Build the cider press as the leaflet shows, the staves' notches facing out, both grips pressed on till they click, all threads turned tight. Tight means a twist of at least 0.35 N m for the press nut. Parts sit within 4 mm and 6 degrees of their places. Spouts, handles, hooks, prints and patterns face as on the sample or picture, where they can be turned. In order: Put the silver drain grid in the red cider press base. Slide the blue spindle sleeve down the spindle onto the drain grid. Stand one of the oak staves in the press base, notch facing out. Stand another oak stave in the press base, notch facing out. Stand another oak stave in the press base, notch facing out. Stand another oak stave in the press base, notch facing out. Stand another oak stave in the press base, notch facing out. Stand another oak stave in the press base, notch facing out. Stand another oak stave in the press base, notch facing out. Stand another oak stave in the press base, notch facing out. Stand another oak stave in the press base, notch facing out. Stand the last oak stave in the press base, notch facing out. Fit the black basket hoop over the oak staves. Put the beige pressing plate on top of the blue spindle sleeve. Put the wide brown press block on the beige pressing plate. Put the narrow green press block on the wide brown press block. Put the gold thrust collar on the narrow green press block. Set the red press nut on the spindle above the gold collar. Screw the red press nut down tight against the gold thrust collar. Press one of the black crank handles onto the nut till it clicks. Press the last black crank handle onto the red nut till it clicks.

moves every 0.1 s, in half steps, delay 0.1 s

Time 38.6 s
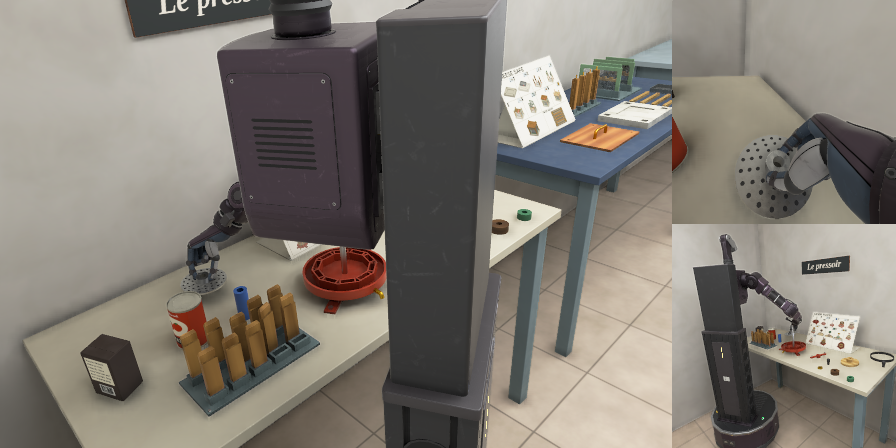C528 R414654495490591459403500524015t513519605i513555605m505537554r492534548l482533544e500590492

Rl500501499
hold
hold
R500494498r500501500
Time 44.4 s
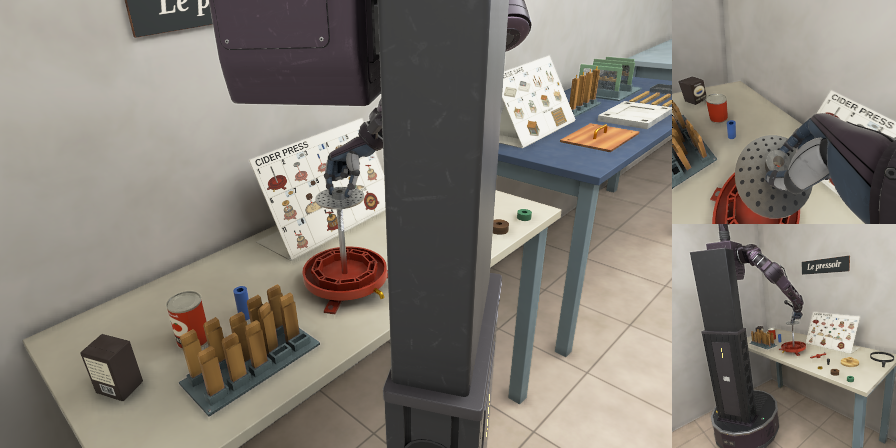C528 R493610496480591463412500548015t513519605i512556605m505538552r491535547l482535543e561529468

hold
hold
hold
R496502499
R496508499
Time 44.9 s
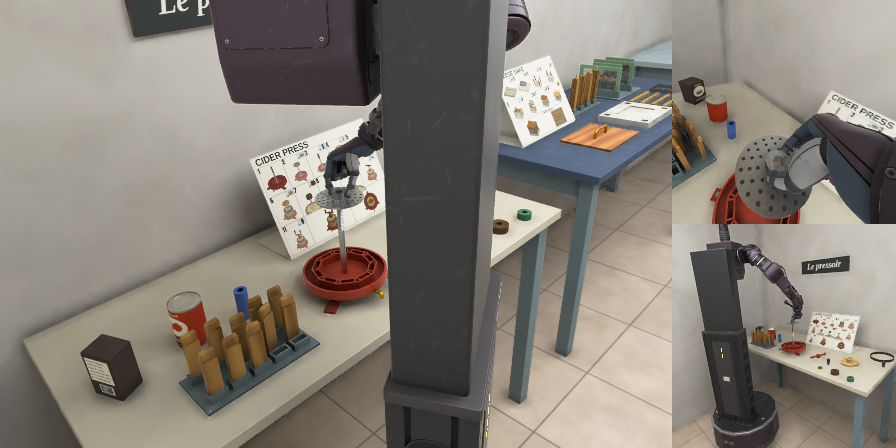C528 R493610496480591463412500548015t513519605i512556605m505538552r491535547l482535543e561529468

R496514497
R496522497
R496536499
R498550500
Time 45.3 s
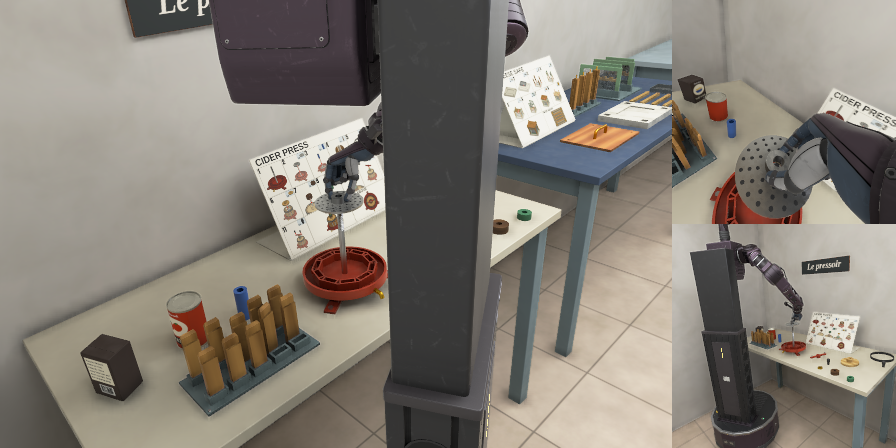C528 R493614496479590463412500548015t513519605i512556605m505538552r491535547l482535543e559532468

R498562498
R498566498
R498568498
R498568498
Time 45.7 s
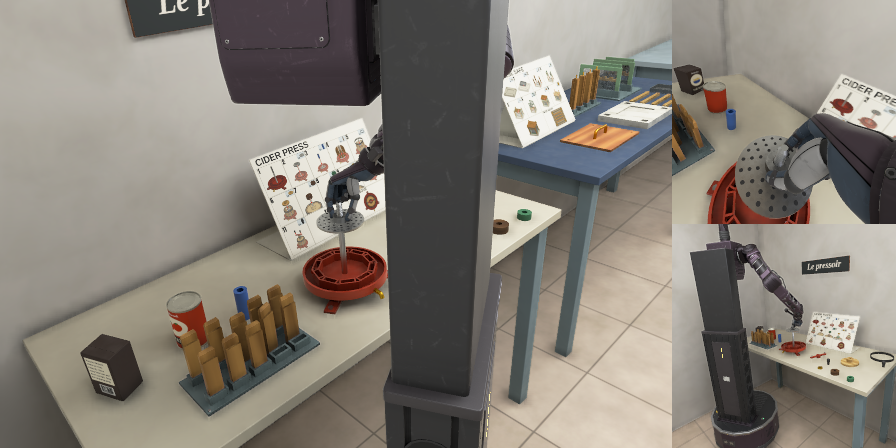C528 R493626496479590463412500548015t513519605i512556605m505538552r491535547l482535543e554543464

R498568500
R498568500
R498570500
R498570498
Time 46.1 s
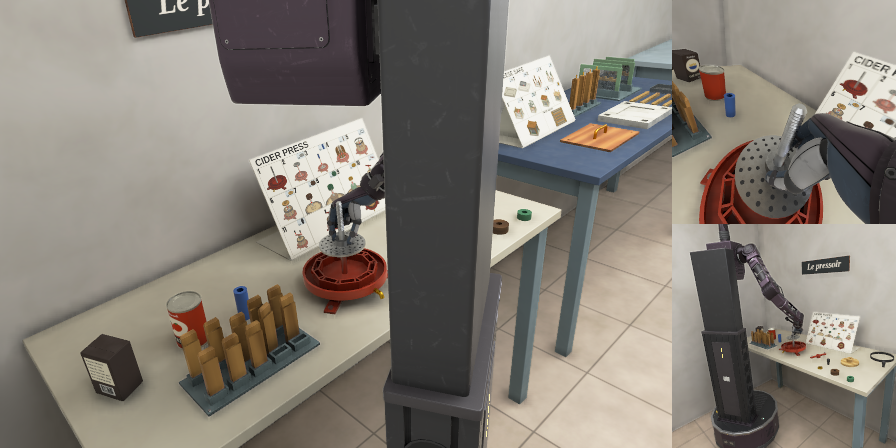C528 R493640496479590463412500548015t513519605i512556605m505538552r491535547l482535543e544554462

R500566500
R500558500
R498540498
R498524498t501511497i502489497
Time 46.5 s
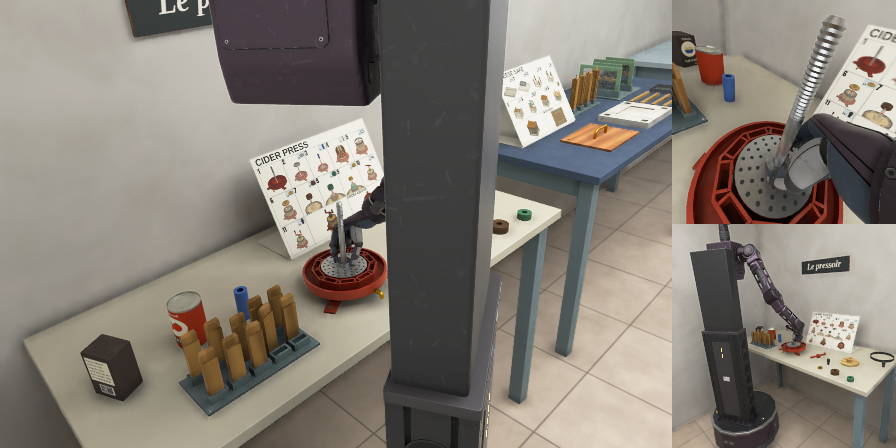C528 R493653496479590463412499548015t513519605i512556605m505538552r491535547l482535543e529562463

Rt500504499i500497499
R500502498t500499500i500501500
Rt499497500i500504500
R500502498t499495500i500506500
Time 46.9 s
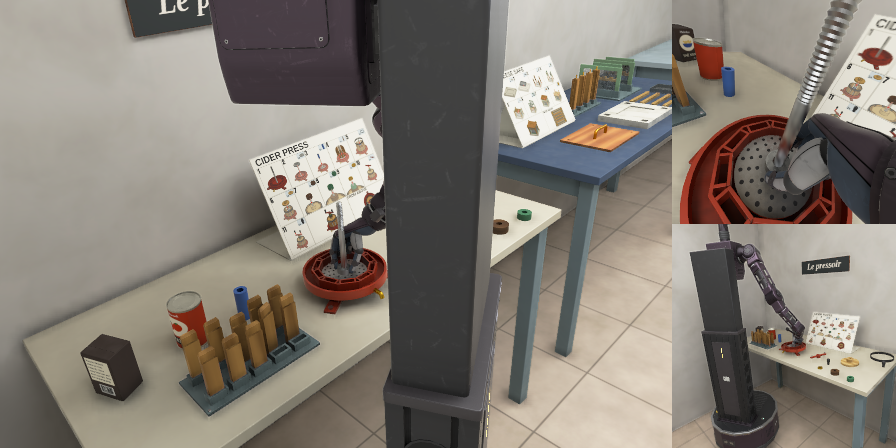C528 R492656496479590463412499548016t514518605i512556605m505538552r491535547l482535543e523564465

Rt499491500i500512500m500499504r500500501l500500502
Rt498491500i500512500m500500505r500499505l500499503
Rt498491500i500511500m500501506r500500504l500498505
Rt497494500i500507500m500500505r500499503l500499503
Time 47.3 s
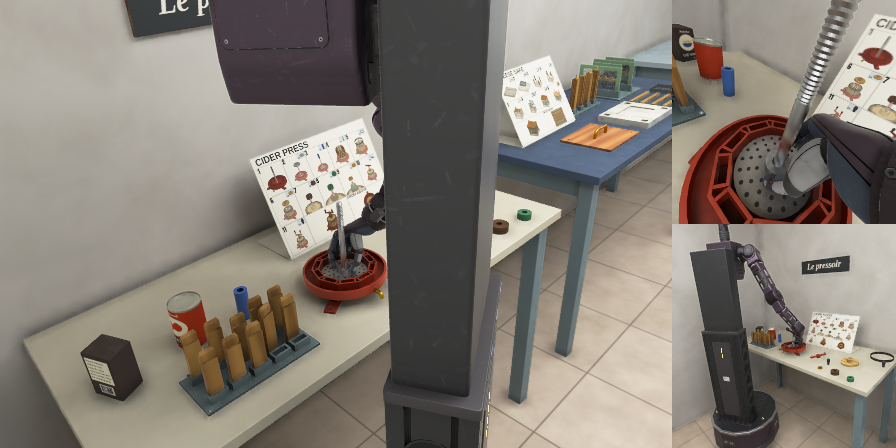C528 R492656496479590463412500548026t514513605i513565605m505537555r491535549l482534544e523564465

Rt497495500i500503500m500500504r500500502
Rt497498500i500497500m500499504r500499504l501500503
Rt498506500i500494500m500499502
Rt499512499i501489500m500500499r500499500l501500500
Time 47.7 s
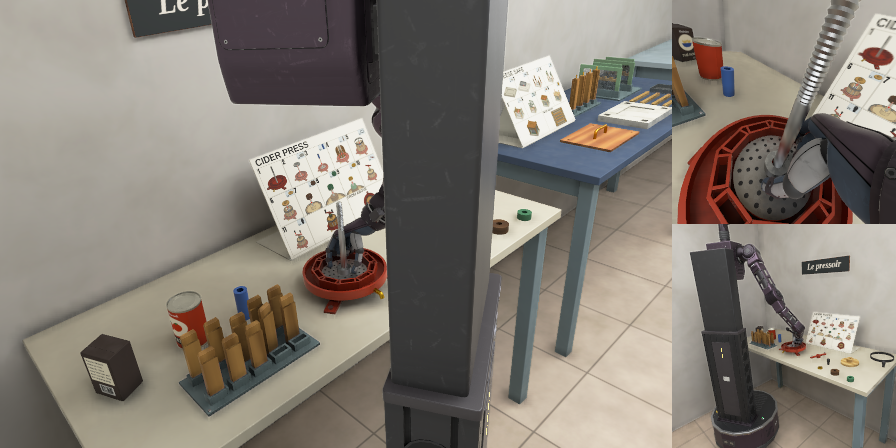C528 R492656496479590463412500548031t514511604i513571605m505537561r492534553l482533548e523564465

Rt499516498i501487499m500500497r500500497
Ri501487498
Rt499510498i500492498m500500497l501500498
R498496498t499506499i500499500r500500498
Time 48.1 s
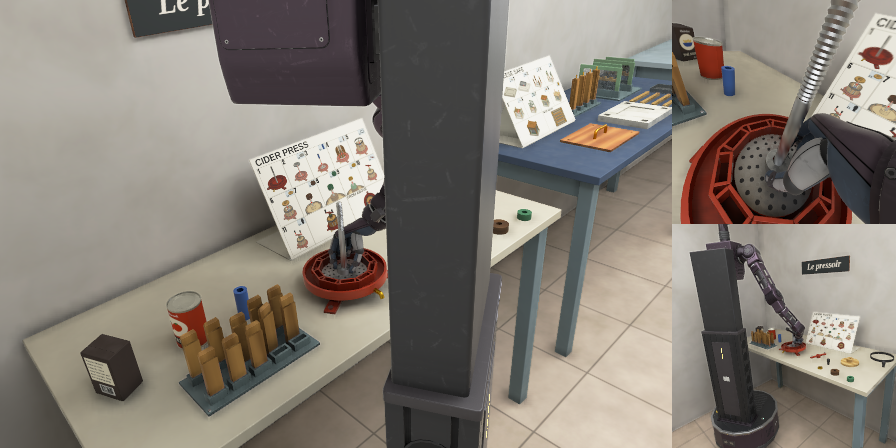C528 R493656496479590463412500548015t514520604i514558605m505537560r492534552l482533548e523564465

R498488498t498504500i499501501m500500497r500500498l500500498
R498470500t499503500i499502501r500501498
R498446500t501502500i500502500m500500499r500501500l500501500e575468486
R500422500t500501500i500501500m500500501e592448492
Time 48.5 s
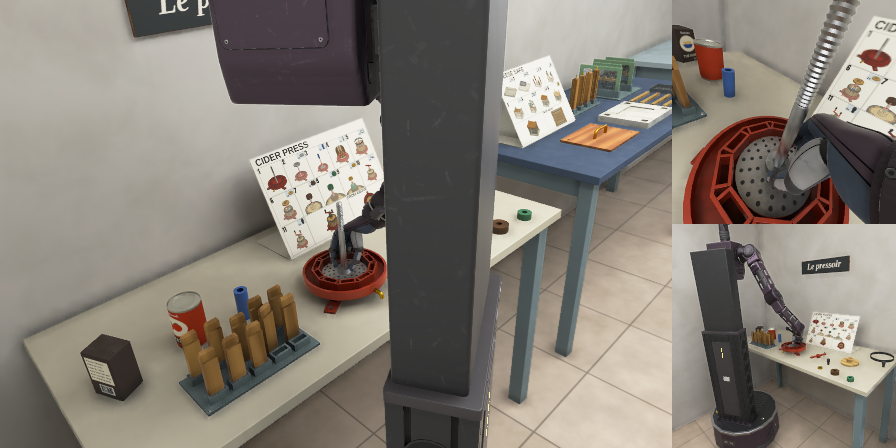C528 R493654496480590463412500548015t513520604i513559605m505537556r492534550l482533546e528563463

R499402496t500497500m500500503r500499502l500500501
R498390496t500490500i500506500m500500504r500499503l500499502
R496384499500500500500t500491500m500500504l500499502
R494386499m500500503l500499503
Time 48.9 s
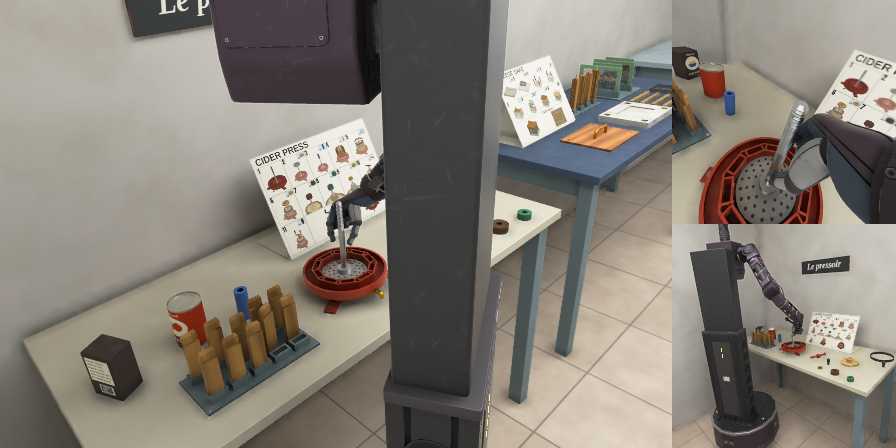C528 R493636496480591463412500548018t513519604i513561605m505537559r492534552l482533547e547550463

R489392495498498500500m500500502r500500502l500500501e553410534
R476416489498494500500l500500502e529426539
R456448483498488500500e504454544
R434486476500482500500e476490547
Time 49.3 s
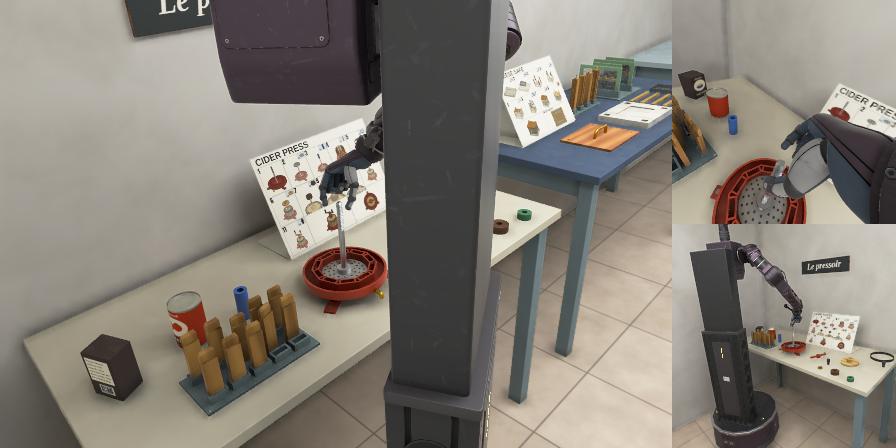C528 R491615495481591462412501547026t513513604i513566605m505537562r492533555l482533549e558533469

R415518466500476500500e452522550
R402536462500470500500e432544549
R398546459500468500500e421554542
R398546459500470500500
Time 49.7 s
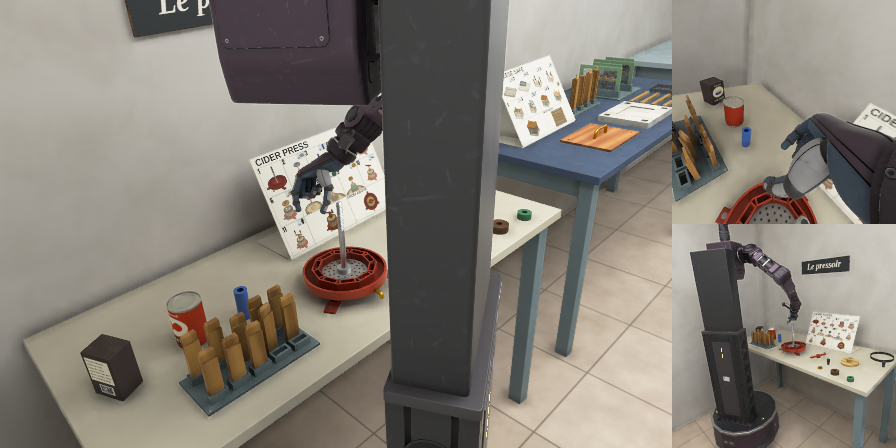C528 R476617488487590459405501532027t513512604i513566605m505537562r492533555l482533550e549535479

R400546458500470500500
R400548458500470500500
R402552458502472502500
R408556459502478502500
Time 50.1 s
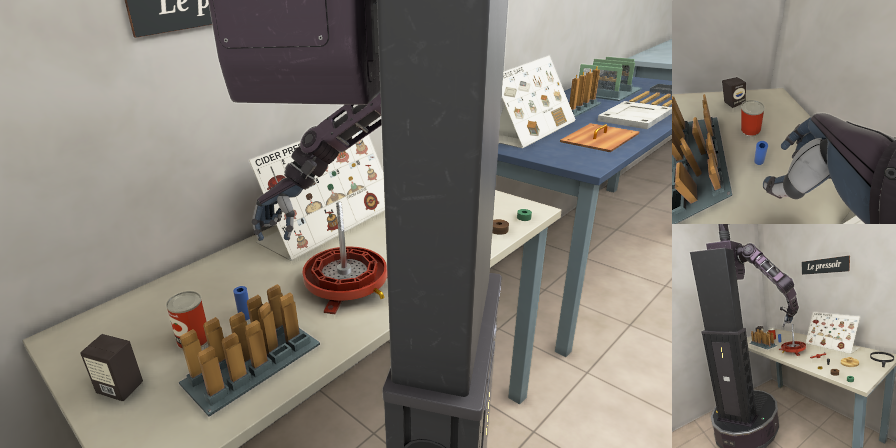C528 R457627480496590457401501511027t513512604i513566605m505537562r492533555l482533550e532547483

R423560463500484502500
R442558471500490500500
R463550478
R480536486502498502500
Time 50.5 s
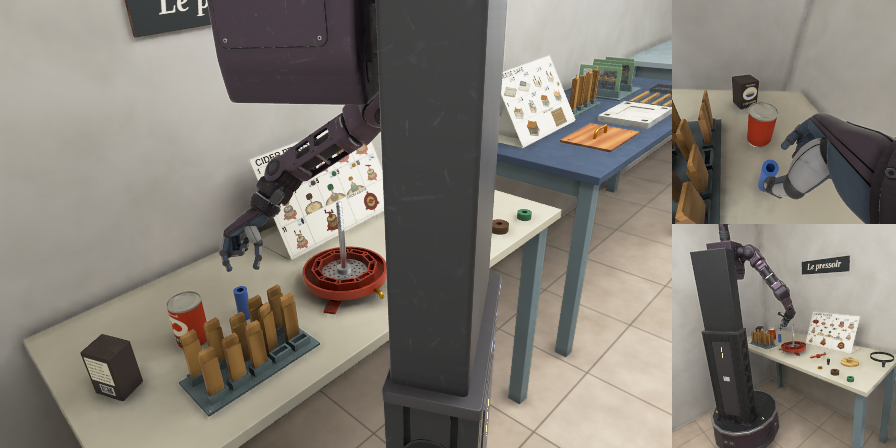C528 R441639473501590457400500499027t513512604i513566605m505537562r492533555l482533550e514560477

R493520493
R500508498
hold
hold
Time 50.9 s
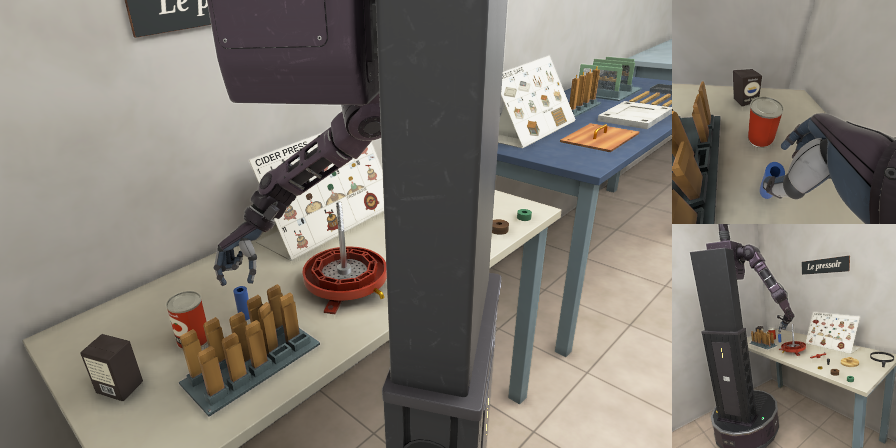C528 R439644471501591458400500498027t513512604i513566605m505537562r492533555l482533550e509563474

hold
hold
hold
R502500498
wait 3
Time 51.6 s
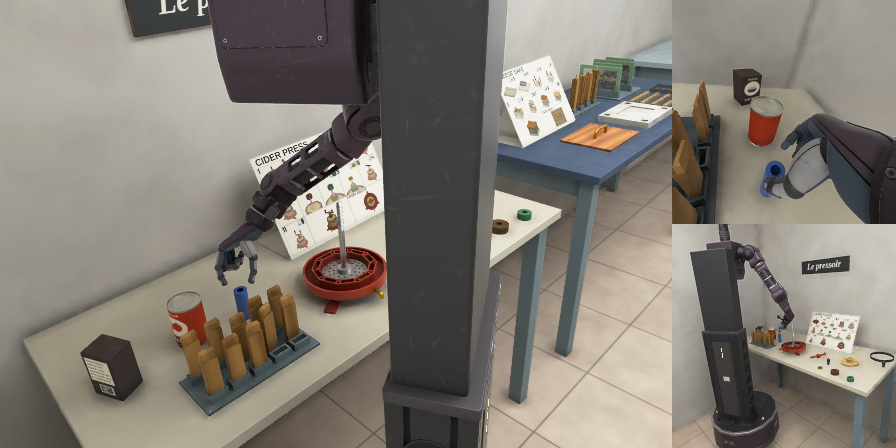C528 R439644471500591458400500498027t513512604i513566605m505537562r492533555l482533550e509563474

R500508500
R500518502
R500526500
R498532500t500505500i500495500
R500528500
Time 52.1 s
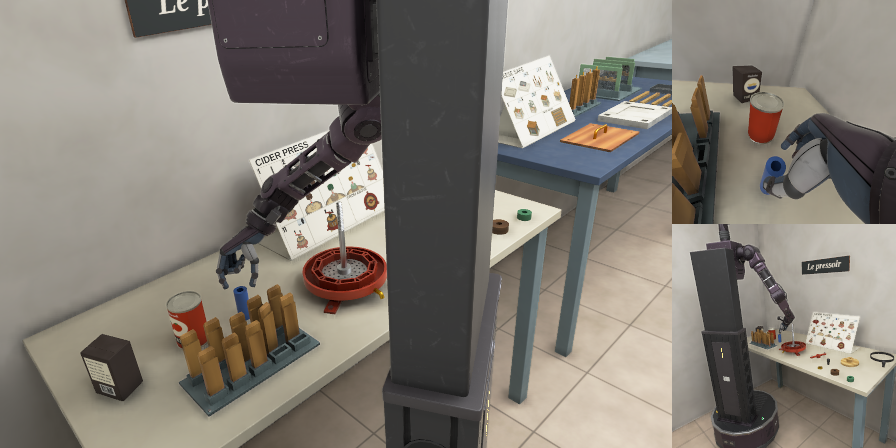C528 R439647471500591458400499498027t513512604i513566605m505537562r492533555l482533550e507564472

R500520498t500505500
R500512498t500504500i500496500
Rt500503500i500496500
Rt500503500i500496500
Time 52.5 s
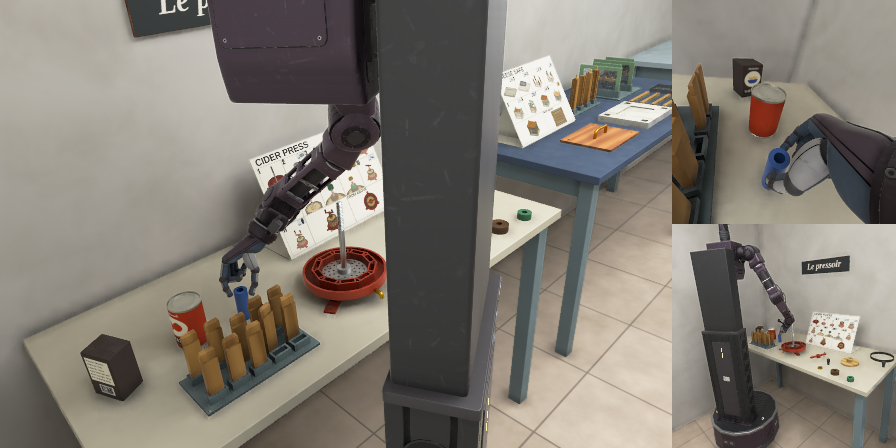C528 R439652471500591458400499498019t513517604i513561605m505537562r492533555l482533550e502566469

Rt499504500i499496500
Ri499496500
Rt500504500i500496500
Rt501502499i501497499
Rt501506498i502493498m500500499r500501499l501500498
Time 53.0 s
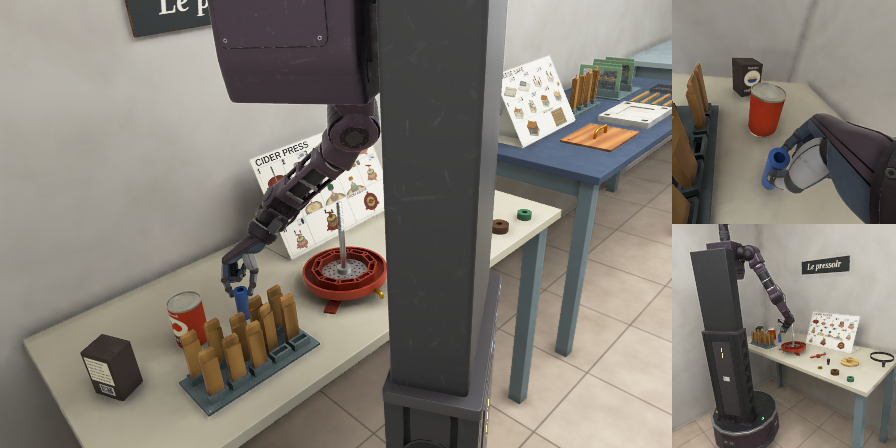C528 R439652472500591458400500498013t513521605i512557606m505537562r492533555l482533550e502566469

Rt501510497i502490497m500500497r500500497
Ri501491498
Rm500500497r500500498l501500498
R500494498m500500497r500500498
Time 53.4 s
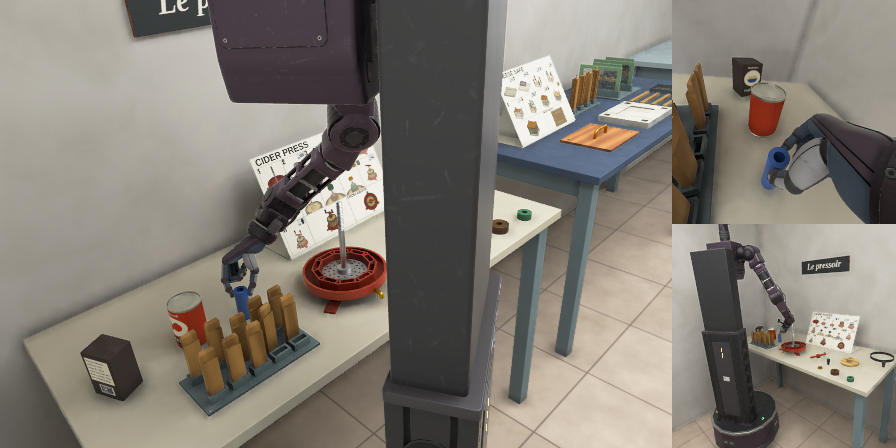C528 R439652472501591458400500498012t513522604i513556605m505537559r492534553l483533548e502566469

R502486500r500500498l500500498
R511472505m500500497r500500498l500500498
R523452509
R536432516m500500498r500500498l500500498
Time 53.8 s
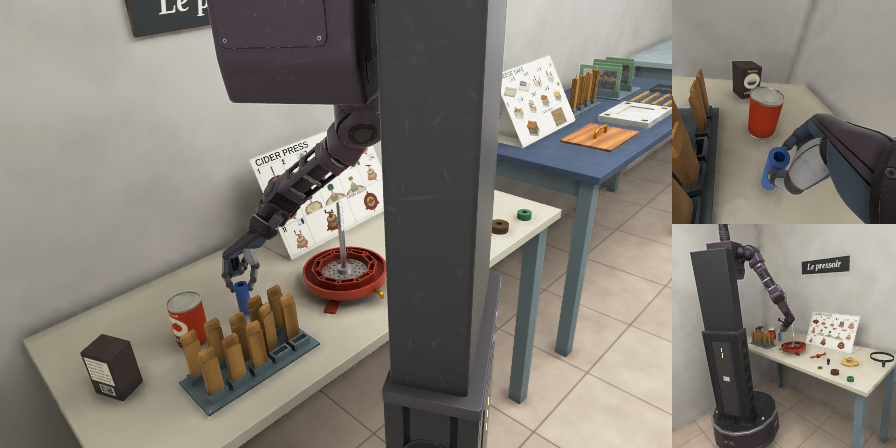C528 R441648472501591458400500498012t513522604i513556605m505537556r492534550l483533546e505565471

R547416520m500500498r500500498e585446552
R556408525
R560404525
R558404525m500501499r499501499l500501499
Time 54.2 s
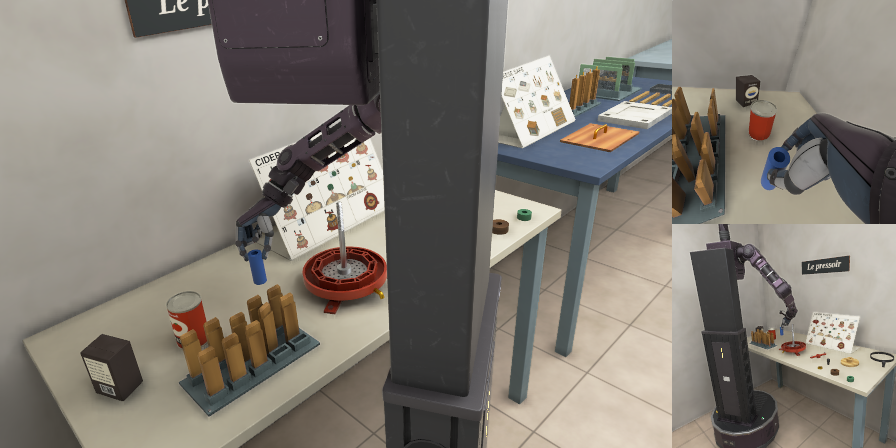C528 R451631477501591459400500498012t513522604i513556605m505537554r492533549l482533544e522555480

R556404525
R558408529
R564414530
R571424533
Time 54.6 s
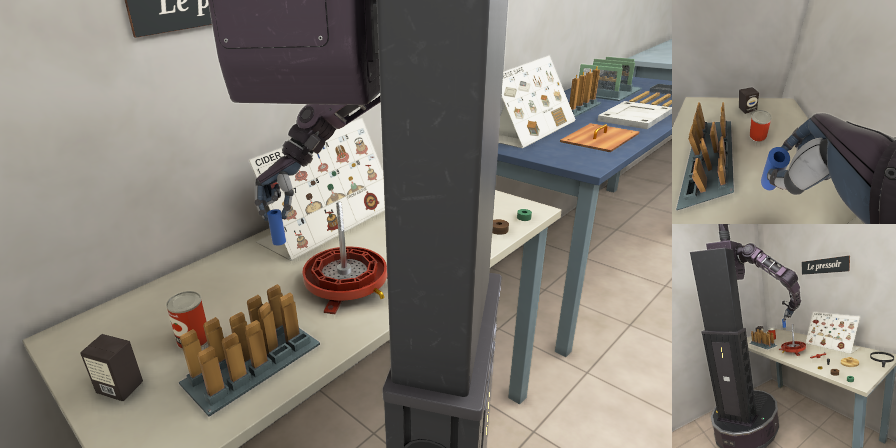C528 R462613483500591458400500498012t513522604i513556605m505538553r491534548l482534544e536538489

R579434538r500501499l500501499
R584444542e560460468
R588452545e560488446
R588462543e552510437
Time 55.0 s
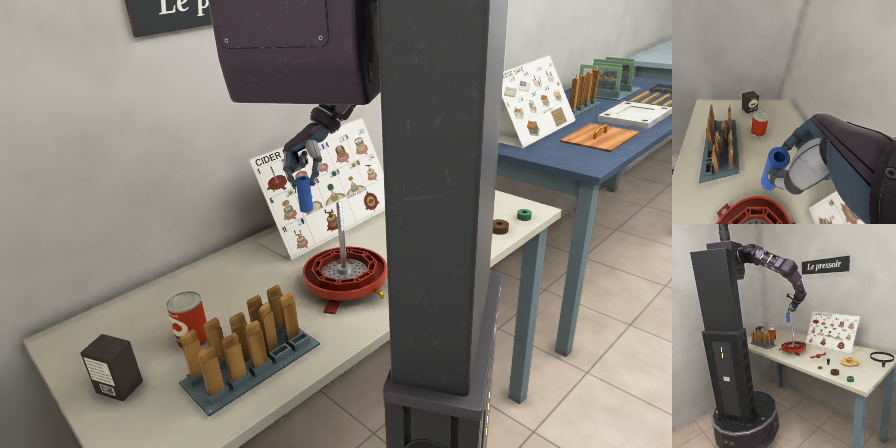C528 R478600491500591458400499498012t513522604i513556605m505538553r491535547l482535543e548524488

R577478533e535520445
R557496519e519522459
R531512506e507524473
R512518498500500498500e500524482
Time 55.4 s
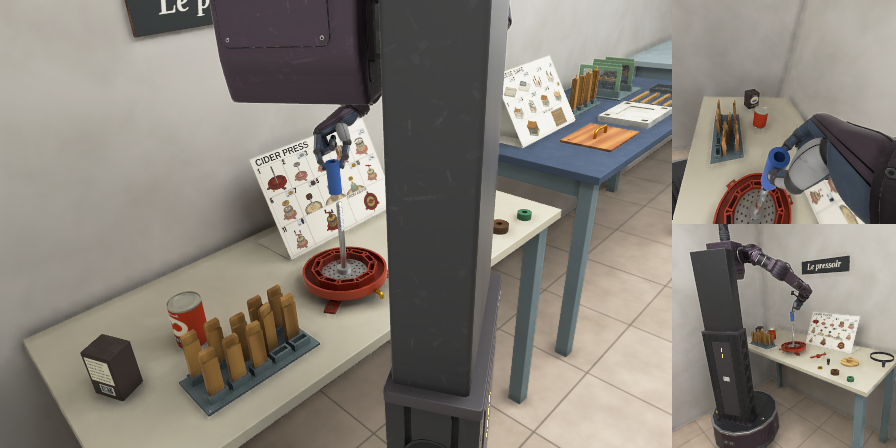C528 R492596496500591458400499498012t513522604i513556605m505538553r491535547l482535543e556527477

R501516496e497522488
Re497516490
hold
R498500498
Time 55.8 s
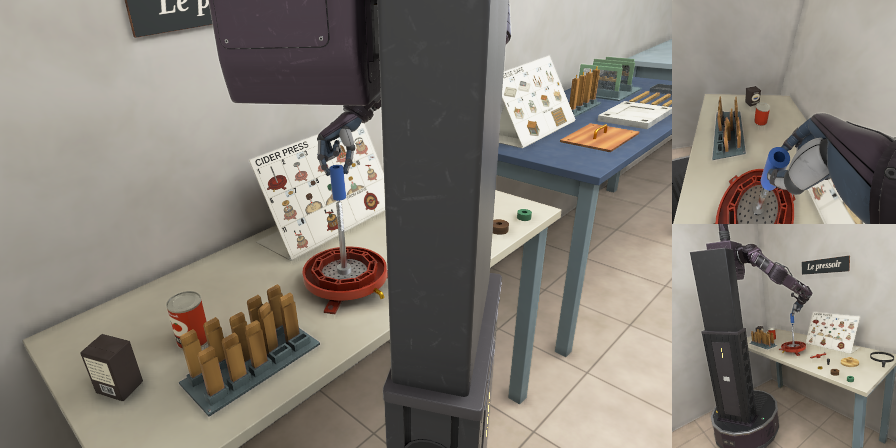C528 R493599496501591458400500498012t513522604i513556605m505538553r491535547l482535543e556531474

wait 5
R496500499
hold
hold
hold
R498504498
R496508499
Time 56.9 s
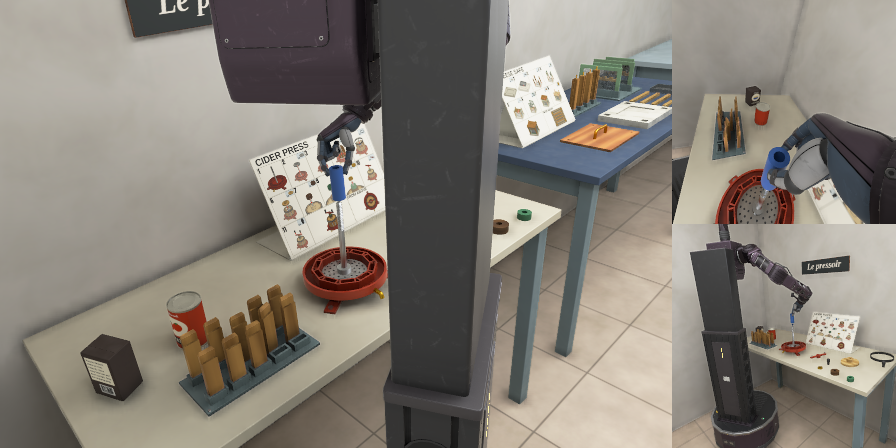C528 R493599496501591458400500498012t513522604i513556605m505538553r491535547l482535543e556531474

R496516499
R496524499
R498540498
R498556498
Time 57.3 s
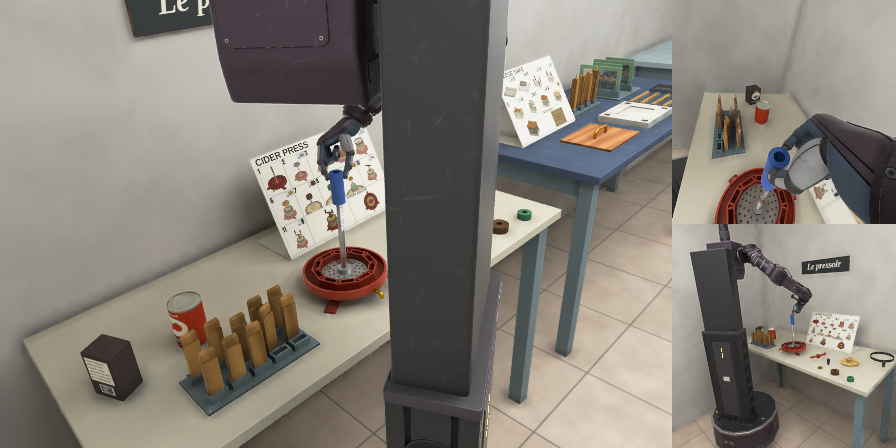C528 R492602496501591458400500498012t513522604i513556605m505538553r491535547l482535543e555533474

R498568498
R498574500
R500576500
R500576498
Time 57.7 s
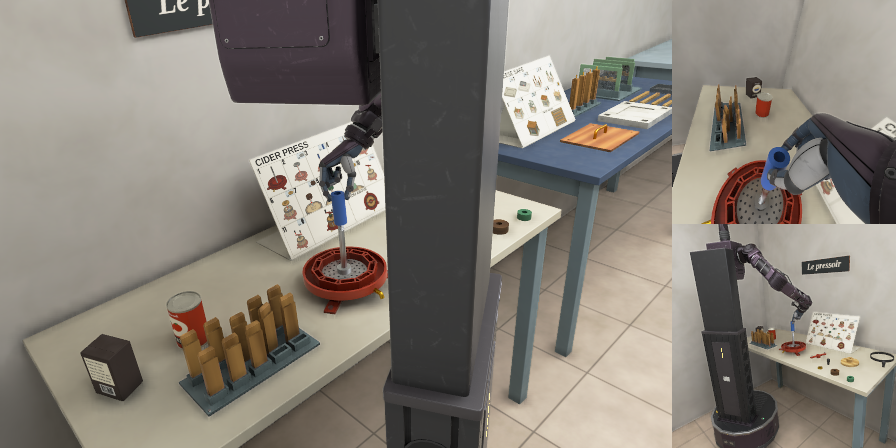C528 R492615496501590457400500498012t513522604i513556605m505538553r491535547l482535543e549541473

R498574498
R498574498t501508499i501490497r500501500
R498572500
R498566500
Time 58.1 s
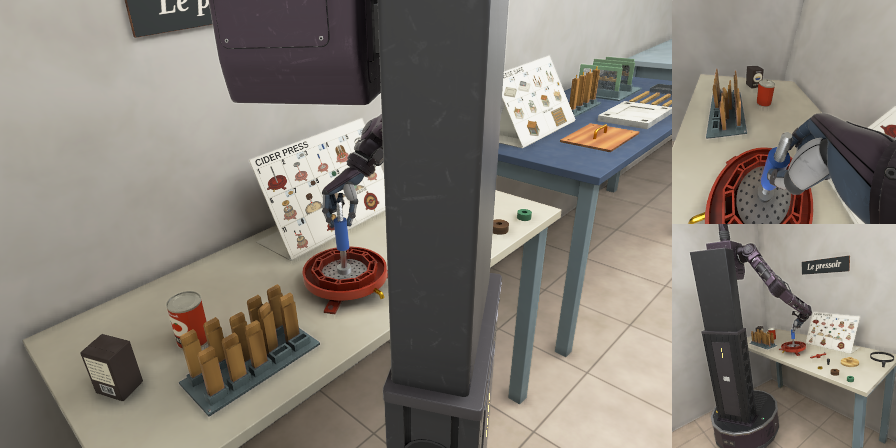C528 R493630496501590457400500498013t513522604i513556605m505538553r491535547l482535543e540551472

R498546500
R500526498t501507498i501494498
R500510498t500503500i500498500
Rt500499500i500501500
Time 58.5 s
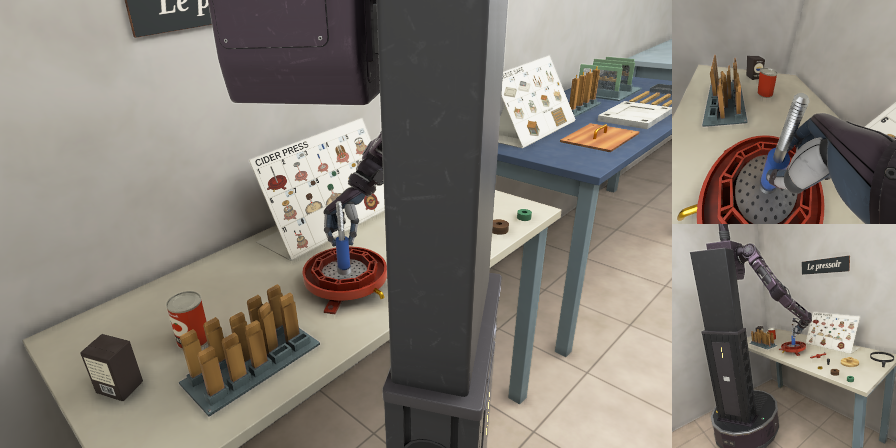C528 R493641496501590457400500498013t513521604i513555605m505538553r492536547l482535543e530556473

Rt500496500i500503500
Rt500495500i500505500
R498500498t499493500i500508500m500499504r500499504l500500502
Rt499496500m500499506r500499503l500499502
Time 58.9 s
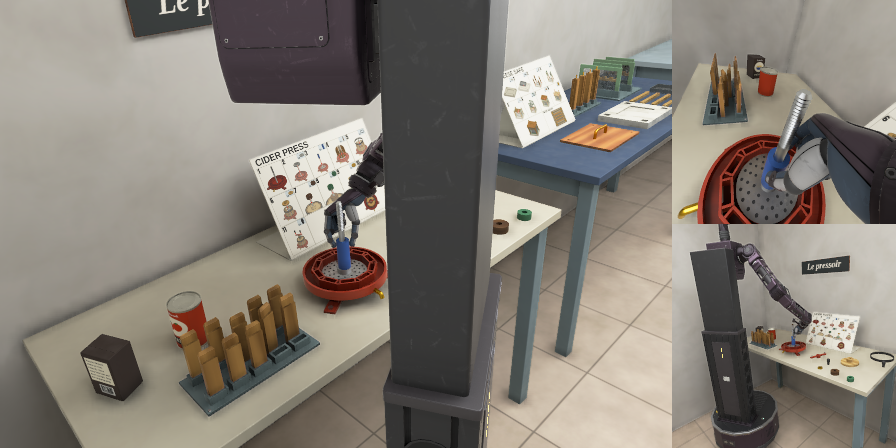C528 R493641496501591458400500498018t513518604i513558605m505538553r492536547l482535543e530557473

Rm500499506r500498506l501498505
Rm500500505r500500503l500499503
Rm500500504r500500503
Rr500500502l500500501
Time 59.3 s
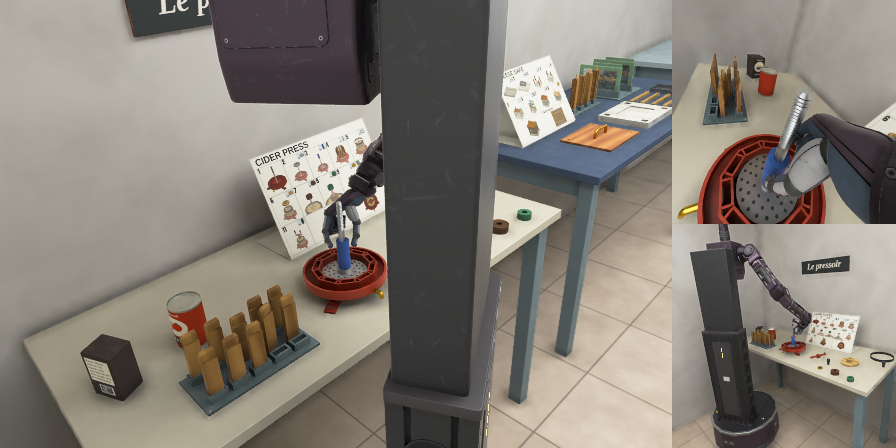C528 R493641496501591458400500498024t513514604i513565605m505536560r492534552l482533547e530557473

Rl501500501
Rr500500502
Rl500500501
R498496498t500511500i500489500r500500501l500500502
R498488498t500504500i500497500
R498476500500496500500t500504500i500497500
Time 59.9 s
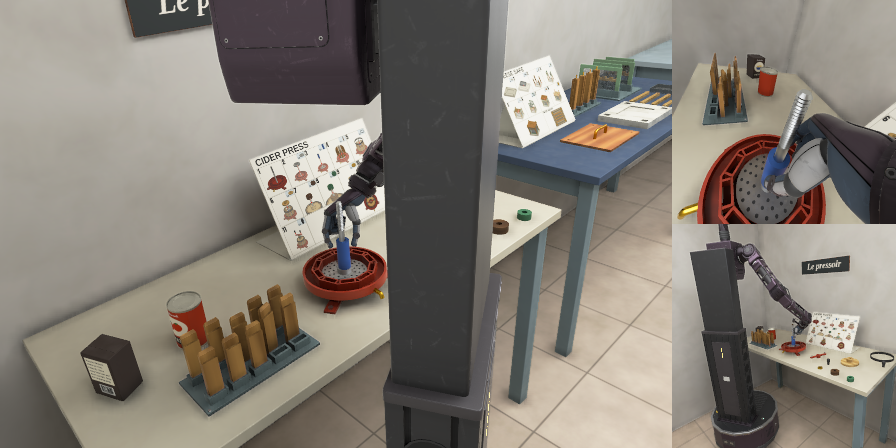C528 R493641496501591458400500498022t513516605i512563605m505536562r492534555l482533549e530557473

R500464500500492500500t500504500i500496500
R498454498502484500500t500504500i500496500e530470514
R496446499504474501500t500505500i500496500
R494442497504466501500t500503499
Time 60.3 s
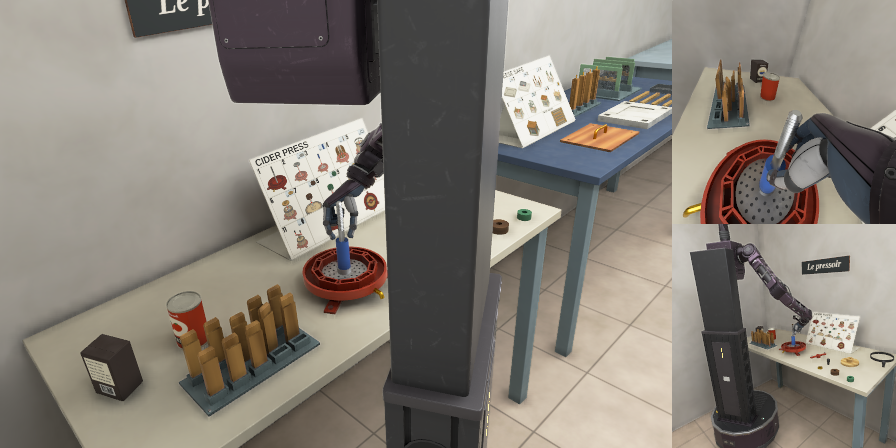C528 R493635496503591458400500492013t513522605i513557605m505536562r492534555l482533550e536553474

R494442497502460502500t501507498i501493498m500500499r500500499l500500499
R496444499502458502500t500501500i500498500m499500500r500499500l501500500e509460539
R494444499504458501500t500504499i500495499m500500499r500500499l500500499e506450550
R494444499504460501500t501507498i501494498m500500497r500500497l500500498e503440554
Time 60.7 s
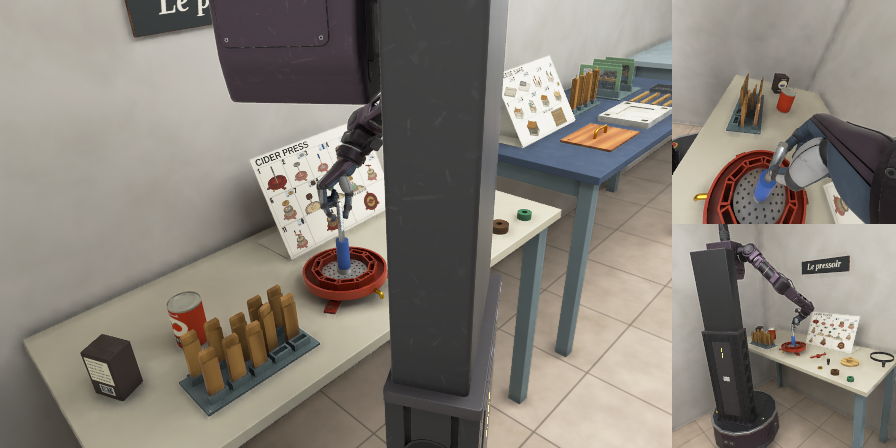C528 R492623496512592463406499467005t513527604i513552604m505536562r492534555l482533549e539545480

R496444497502460504500t500509498i501492498l500500498e497440553
R493450491502460504500t500496501i500504501m500500502r500500502l500500501e490444550
R488458481502458504500i499507502m500500502r500500502e487456540
R480474468502458504500i499507502e483478526
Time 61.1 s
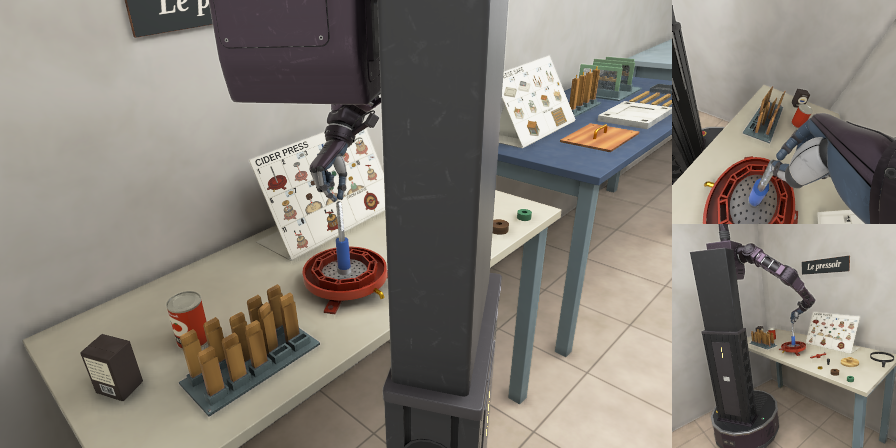C528 R492613496520593471419499441000t513532603i514547603m505536559r492534553l482533548e539533490

R470490453502460504500t500497501m500500501r500500501e478496519
R462502440502460504500e468500520
R459510433501460504500e464512515
R458514427501458504500
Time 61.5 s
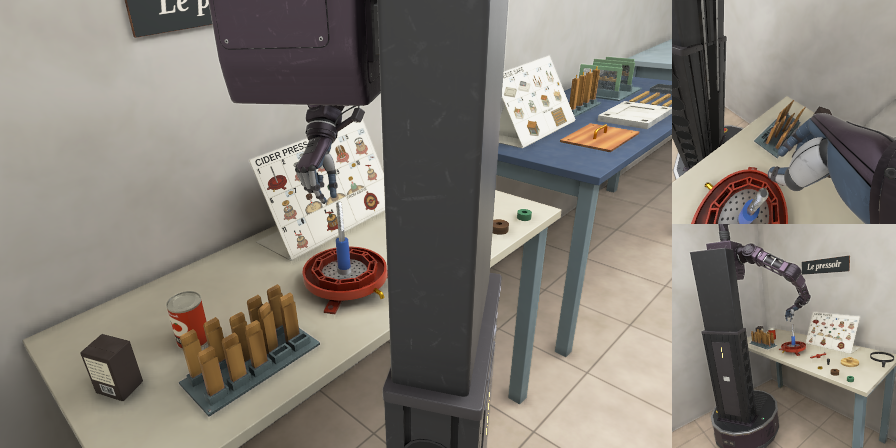C528 R487610488525594479439499421009t513524605i513554605m505536562r492534555l482533550e535530495

R456516427501460506500e460534501
R456516425501460506500e456536500
R456516427501460506500e450536500
R458516425501458504500e443538499
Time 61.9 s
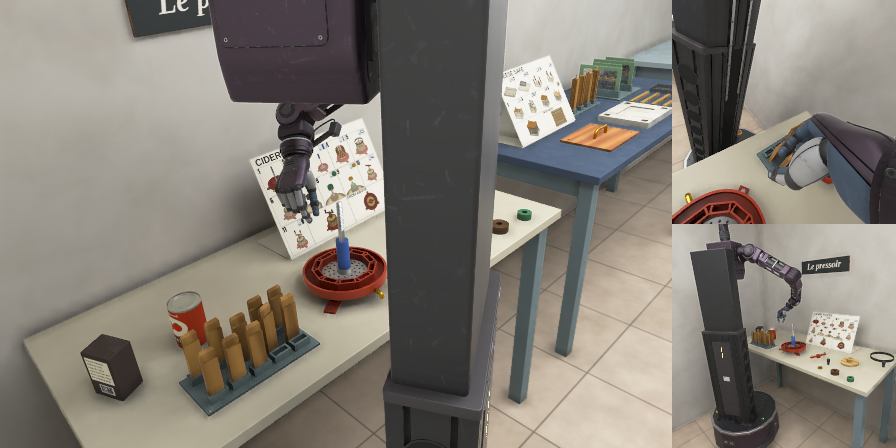C528 R479613474527595487464498407009t513524605i513554605m505536562r492534555l482533550e527536496

R458514427501458504500e437536498
R458516427501460506500e435536494
R461518428499460506500e430534491
R463522432499460504500e426532487
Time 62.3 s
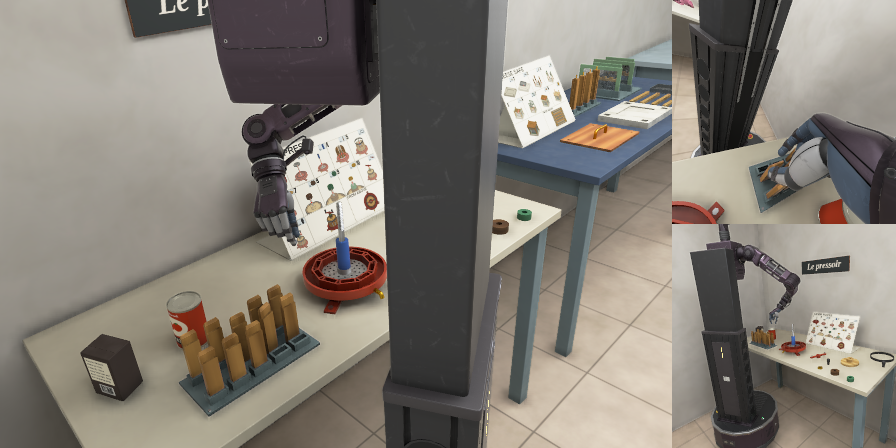C528 R471616459526596496492498400009t513524605i513554605m505536562r492534555l482533550e514544495

R464524436499458504500e421530484
R464526438499460504500e419526480
R466526440497460506500e419524478
R466528442497460506500e416520474
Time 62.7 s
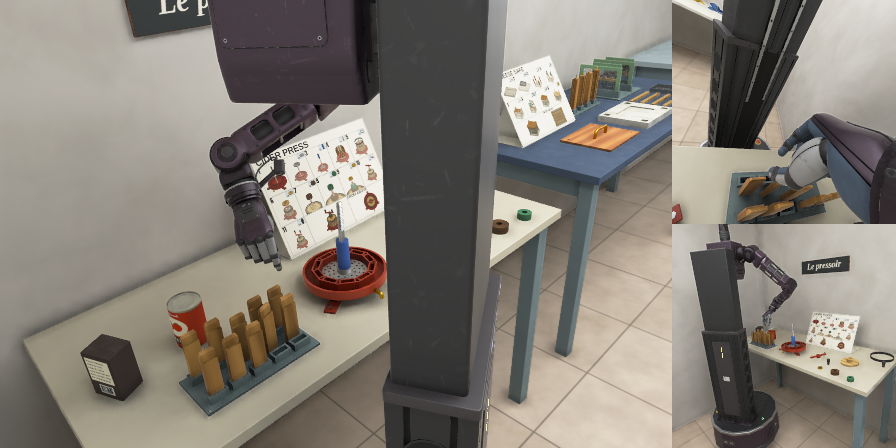C528 R463621447524597502521497402009t513524605i513554605m505536562r492534555l482533550e498550491

R466528442497458504500e411516469
R467528444499460504500e413514463
R471528447499464504500e422512459
R476526457499470504500e436508460
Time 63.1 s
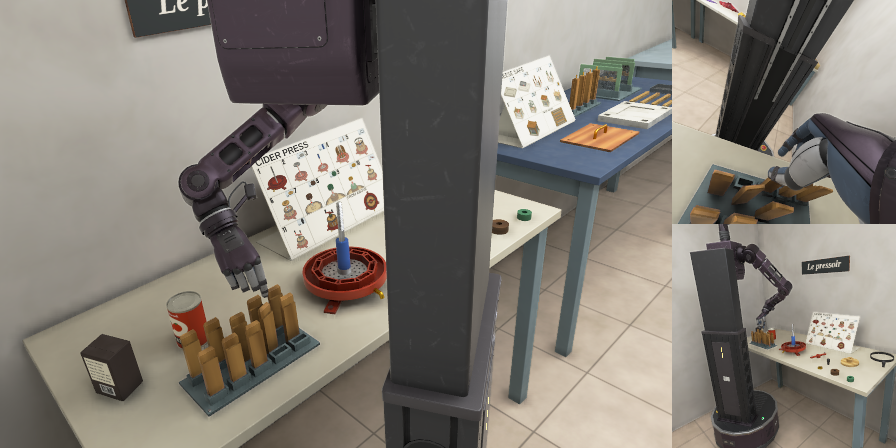C528 R457627435519598506548496412009t513524605i513554605m505536562r492534555l482533550e481554485

R482522468498478502500e453506466
R489516479498486500500e469504478
R495510491e483500490
R499506496e492496499
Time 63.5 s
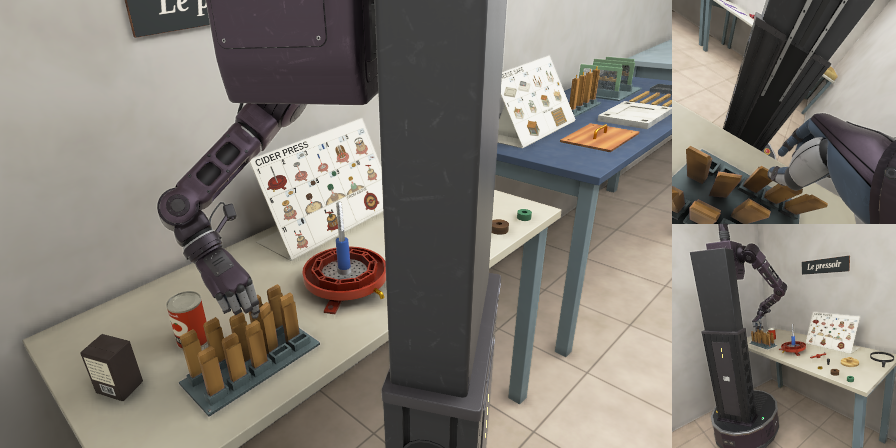C528 R453632429517598508562496422009t513524605i513554605m505536562r492534555l482533550e471555478

hold
hold
hold
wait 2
R502500498
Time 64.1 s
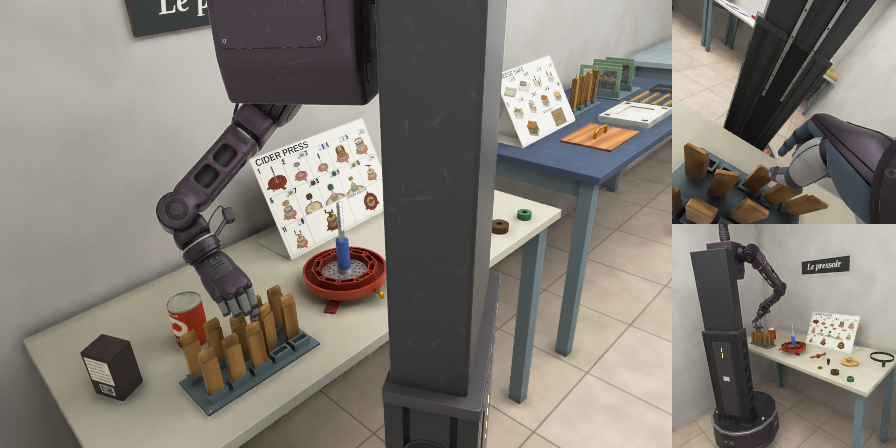C528 R453633428517598507563495422009t513524605i513554605m505536562r492534555l482533550e469555477

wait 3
R500506500
R500512502e494498499
R498520502e489498495
R498524500e489500489
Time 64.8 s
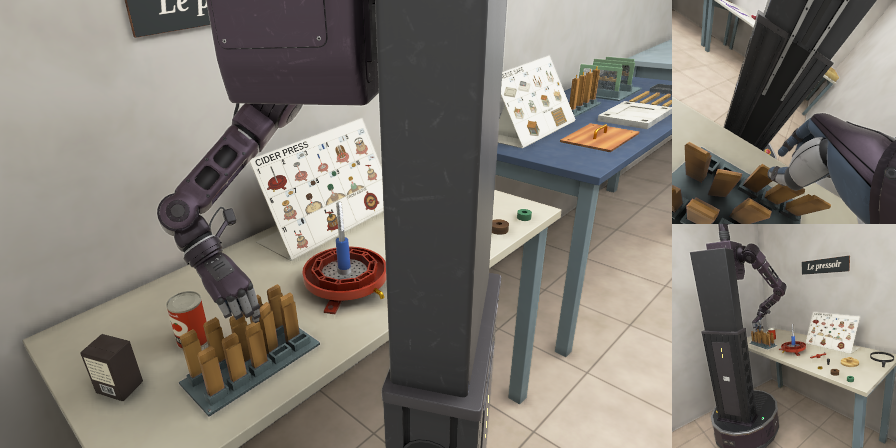C528 R453634429517598507562495422009t513524605i513554605m505536562r492534555l482533550e469555477

R500526498e492506485
R500526498t500507500i500495500
R500522498
R500516498i500495500
